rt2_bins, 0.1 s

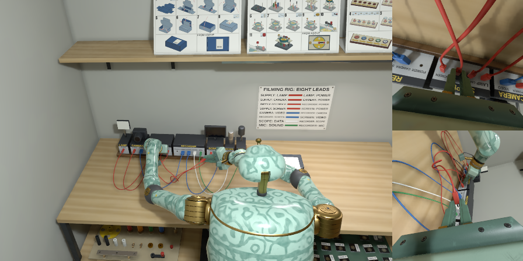R 576 265 146, 36 86 -37, 18 32 93, 11. L 710 548 70, 70 1 -71, -3 100 -1, 11. Base. Camera -771 70 1262, 81 15 -57, 15 -99 -4

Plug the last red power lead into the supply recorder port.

0 128 128 128 128 128 128 255 126 128 128 128 129 128 255 128 128 128
